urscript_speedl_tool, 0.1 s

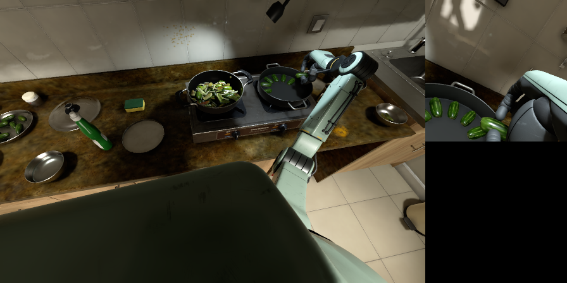R 395 465 636, -8 93 35, 9 -35 93, 8, tips 24 37 130, 24 74 131, 8 54 76, -13 52 68. Base. Head 76 58. Camera 1526, 0 85 53, 100 0 0

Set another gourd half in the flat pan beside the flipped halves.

speedl(in_tool([-0.061, 0.033, 0.062, 0.16, -0.02, -0.80]), a=5)
rq_move(255)
set_thumb([0.000, 0.000, 0.000])
set_index([0.000, 0.000, 0.000])
set_middle([0.000, 0.000, 0.000])
set_ring([0.000, 0.000, 0.000])
set_base([0.000, 0.000, 0.00])
set_head([0.00, 0.00])
